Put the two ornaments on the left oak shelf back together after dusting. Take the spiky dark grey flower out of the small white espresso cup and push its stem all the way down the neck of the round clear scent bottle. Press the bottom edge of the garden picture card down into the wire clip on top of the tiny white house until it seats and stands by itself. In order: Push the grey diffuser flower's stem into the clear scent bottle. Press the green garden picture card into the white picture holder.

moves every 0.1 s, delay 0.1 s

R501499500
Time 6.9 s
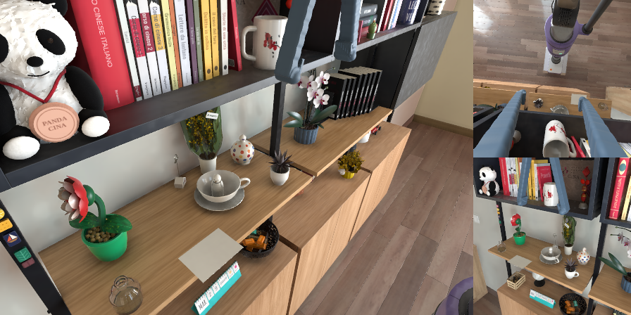C533 R540544391500600500430500429190e613445312

R504505500502500500500
R511514500504501499493
R516525502508501499500
R518535509512501499495
R518540515514500499500
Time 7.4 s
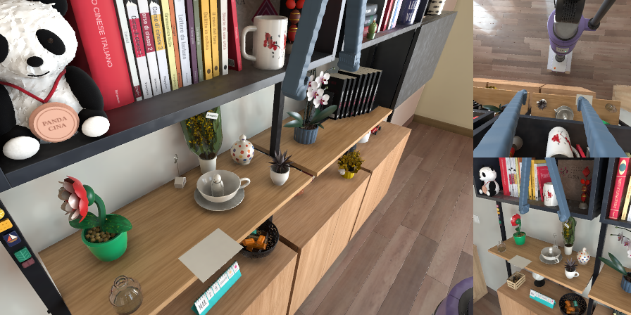C533 R544553393501600508429507430179e617445308

R516541520514500499494
R515541523514499499500
R515540526514499498494
R516537527513499498500
R517536530513499499494
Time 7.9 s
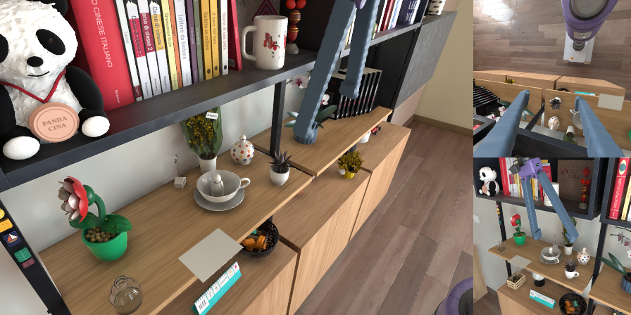C533 R553576405504594533430526433166e624445301

R519535533513499499500
R520532534512499499494
R518530535511498499500
R517528536510498500493
R517527534509498501500
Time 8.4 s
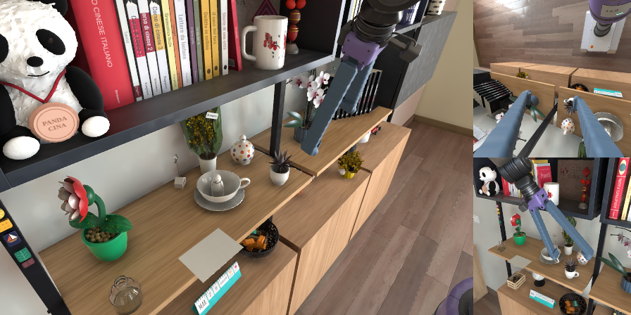C533 R562595423505586551432541438149e621445304

R516526533507498503492
R514526530504497504500
R511525527502496506500
R508523520500495507492
R505520511498493508500
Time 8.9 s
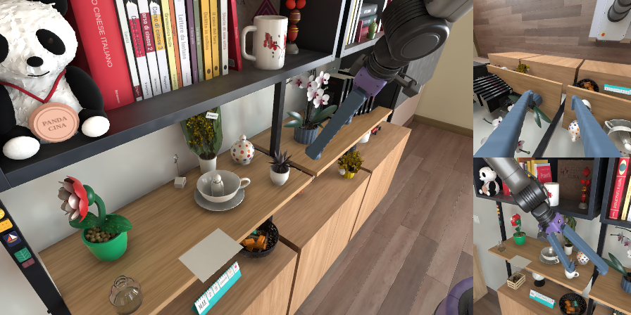C533 R569610439494582557433539437134e614445314

R502515507497492509494
R499510501497493508500
R497506496496493507500
R493503493496491508500
R490501491495489509500
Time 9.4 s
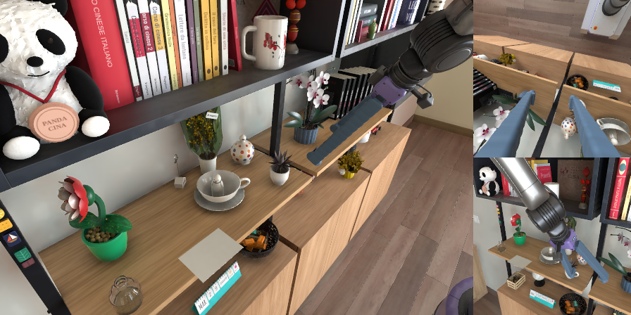C533 R568618440473583549438524425125e615446323

R486499490495488510500
R481498487496487510500
R479497488497486510500
R478496489497486510500
R476497491498485510500
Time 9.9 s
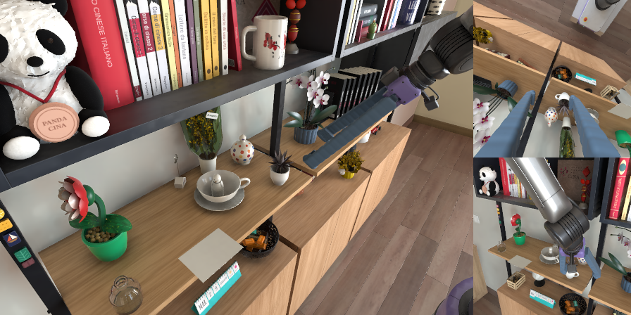C533 R559618434448579533456508411125e618448333

R474499491498485510500
R475500493498486509500
R478502494499486509500
R481502495500488508500
R486502496499492507500
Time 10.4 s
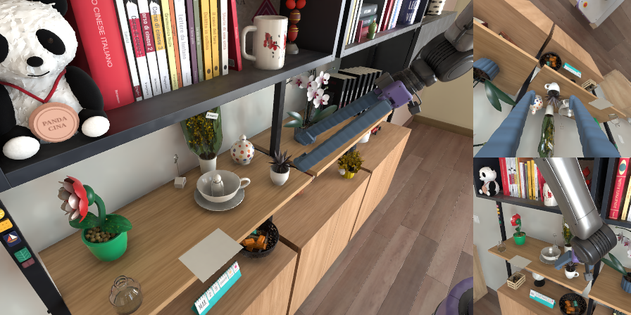C533 R546619429430570514480500402125e620453353

R491501497499495505500
hold
hold
hold
hold
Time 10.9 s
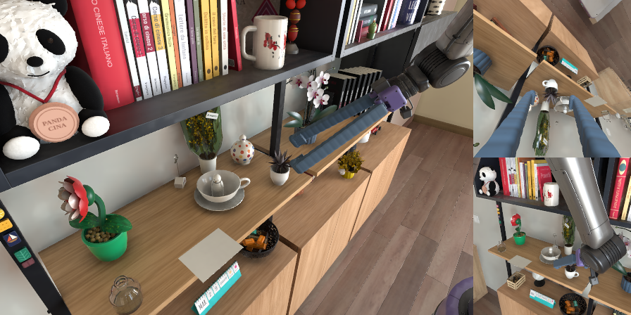C533 R542619429426567509487498401125e621457362

hold
hold
R500498499
R500498499
R500498499
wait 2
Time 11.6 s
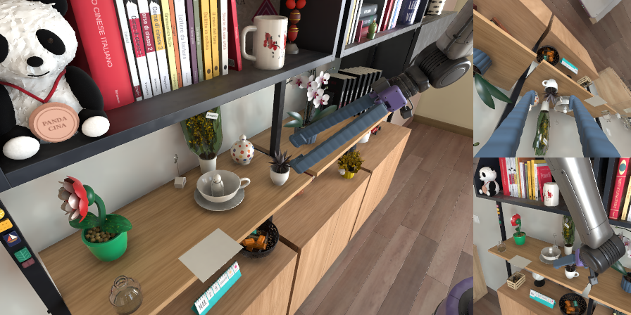C533 R542619429426567509487498401125e621457362

R498501500
R495504501501500500495
R491509503
R487512504501500500494
R485514505
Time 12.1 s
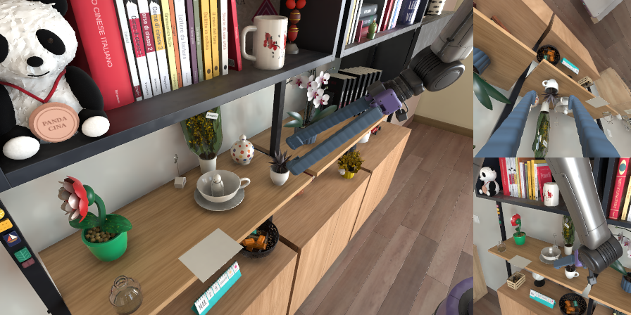C533 R539622430426567509487499401116e620458364

R484514505501500500496
R487512503
R490509501
R493505500
R496503500
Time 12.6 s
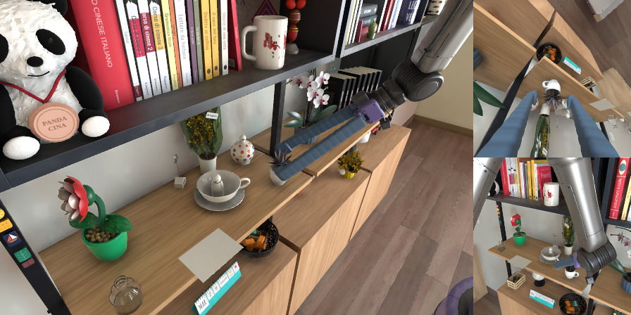C533 R532629431426567509487500401112e615462372

hold
hold
hold
R500498499500500500482
hold
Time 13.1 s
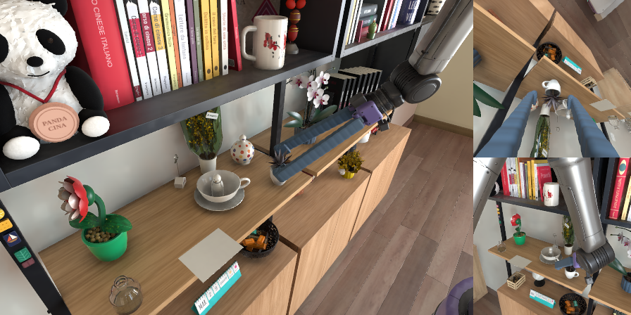C533 R531630432426566510487500401112e614463373

hold
hold
hold
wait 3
R501495500
R501490500
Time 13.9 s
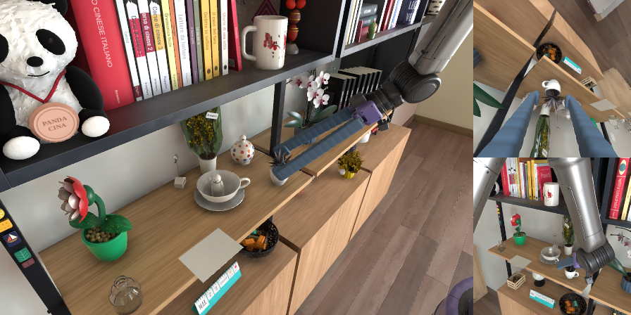C533 R531630432426566510487500401095e614463373

R500482499
R499475498
R496469495
R492468490
R485472482
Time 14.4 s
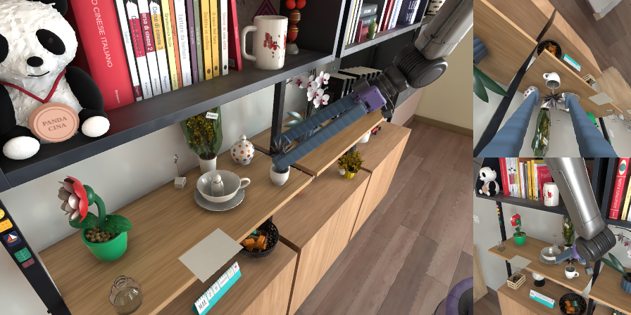C533 R530618430426567510487500401095e615458363

R478478475500499500500
R472486468500498499500
R467491463501497499500
R465494461501497500500
R465495460500496500500
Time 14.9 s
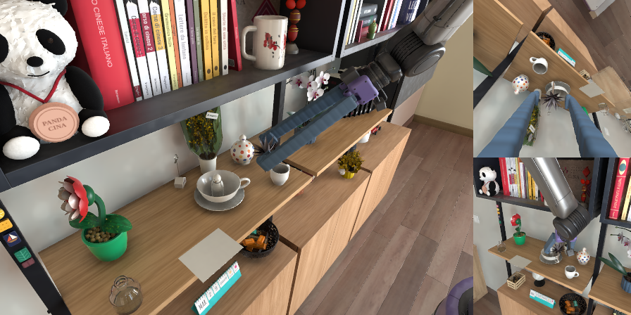C533 R515610415428568509489502401095e610451345

R465495460500496501500
R465495460500496501500
R465495460499495502500
R465494460499495502500
R466495461499495502500
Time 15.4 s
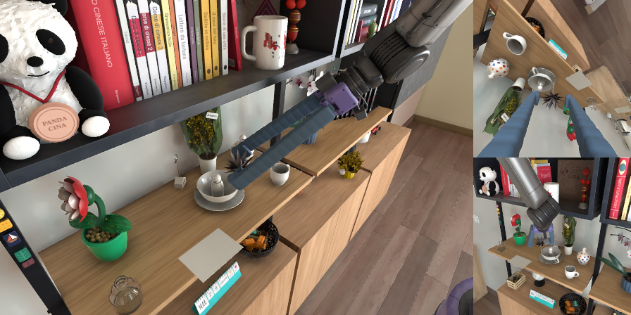C533 R496608393427568505495502400095e605448333

R465495459499495502500
R465496460499496502500
R465497460499497502500
R465498460499497502500
R466499459
